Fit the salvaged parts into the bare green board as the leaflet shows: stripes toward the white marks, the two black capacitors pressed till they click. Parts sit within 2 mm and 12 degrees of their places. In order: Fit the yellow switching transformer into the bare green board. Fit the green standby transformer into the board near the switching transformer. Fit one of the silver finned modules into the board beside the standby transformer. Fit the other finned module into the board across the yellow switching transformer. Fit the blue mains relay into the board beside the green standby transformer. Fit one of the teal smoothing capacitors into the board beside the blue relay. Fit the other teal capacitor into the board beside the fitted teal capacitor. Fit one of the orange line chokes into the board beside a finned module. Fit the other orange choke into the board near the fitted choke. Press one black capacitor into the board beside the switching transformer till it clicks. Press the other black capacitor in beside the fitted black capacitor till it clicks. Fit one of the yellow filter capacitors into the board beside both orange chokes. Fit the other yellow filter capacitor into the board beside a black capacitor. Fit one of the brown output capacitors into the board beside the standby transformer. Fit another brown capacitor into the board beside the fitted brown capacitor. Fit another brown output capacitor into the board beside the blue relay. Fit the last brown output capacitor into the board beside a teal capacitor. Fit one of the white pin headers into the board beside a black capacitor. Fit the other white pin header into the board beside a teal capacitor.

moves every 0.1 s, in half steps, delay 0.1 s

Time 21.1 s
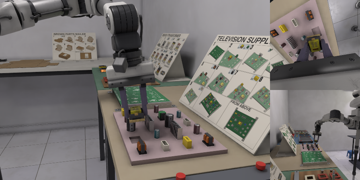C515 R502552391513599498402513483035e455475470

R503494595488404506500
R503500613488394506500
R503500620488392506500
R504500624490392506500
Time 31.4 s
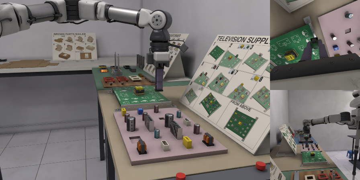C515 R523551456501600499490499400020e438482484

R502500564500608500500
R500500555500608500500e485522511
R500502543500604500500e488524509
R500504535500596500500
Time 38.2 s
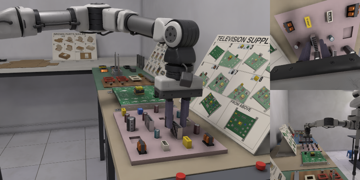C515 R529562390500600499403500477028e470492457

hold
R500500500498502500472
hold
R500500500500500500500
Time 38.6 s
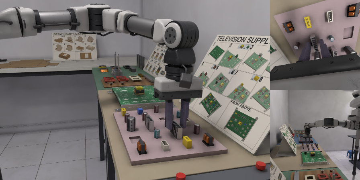C515 R529562390500600498402500478028e470492457

hold
hold
hold
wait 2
R500490500
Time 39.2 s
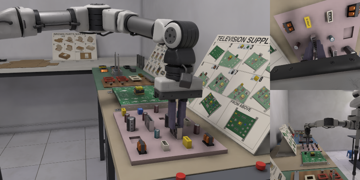C515 R529562390500600499403500477012e470492457

R500476500
R502452502500498500500
R501434506500494500500
R499438520500480500500
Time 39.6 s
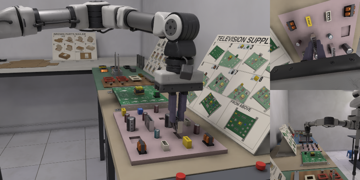C515 R529554390500600499403500476012e469488457

R497456538500460500500
R497478567500434500500
R496490591500414500500
R493498613500402500500
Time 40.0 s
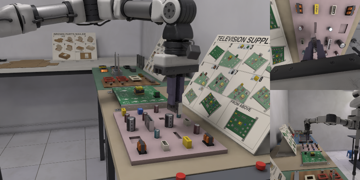C515 R528548402501600499421500439012e463483464

R491500621500396500500
R492500625500394500500
R491500627502392502500
R491502627502392502500
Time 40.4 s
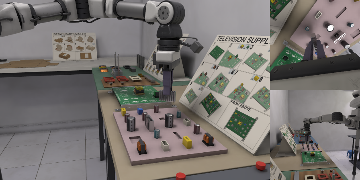C515 R526548427501600499481499402012e451480475

R491500627502394500500
R490500625500394498500e447494535
R490500625500394498500
R490502623500394500500
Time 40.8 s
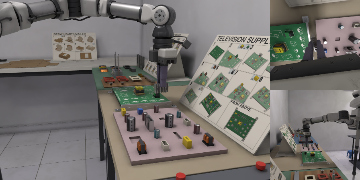C515 R524548455502600499560498420012e440479482

R493500621502394500500
R493500613502394500500
R493500603502396500500
R493502585500406500500
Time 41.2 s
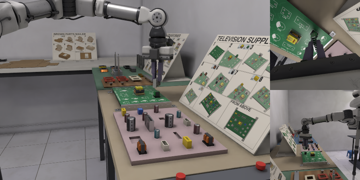C515 R523548477501600499598499481012e434477485

R495504567500418500500
R496516546500440500500
R497528530502458500500
R499540514502478500500
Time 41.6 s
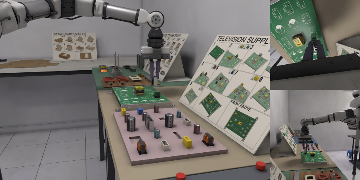C515 R522551486501600499598499518012e433478486

R501538504500490500500
R500528500
R500516500
hold
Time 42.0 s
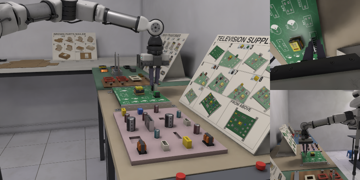C515 R522557487501600499597499522012e434481486

hold
R500500500
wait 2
R500502500
R502504500500498500500
R502508500
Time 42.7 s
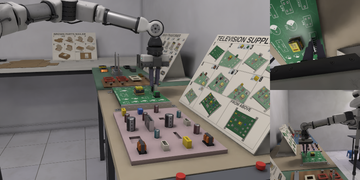C515 R522557487501600499597499522012e434481486

R500508500
R500510500
R500508500
R500506500
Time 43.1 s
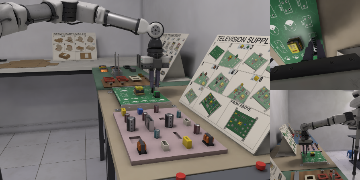C515 R522559487501600499597499523012e434482486

hold
hold
R500502500500500500510
R500502500500500500508
hold
